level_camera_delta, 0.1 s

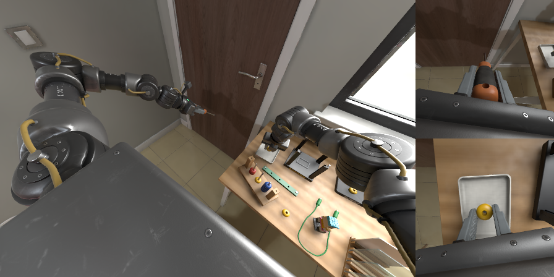R 335 622 421, 12 97 22, 88 0 -47, 29. L -40 482 574, 61 67 42, 56 0 -83, 32. Base. Camera 665, 0 79 62, 100 0 0

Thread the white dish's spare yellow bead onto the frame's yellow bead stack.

R500474499500500500496 L500474500500500500468 B500500500
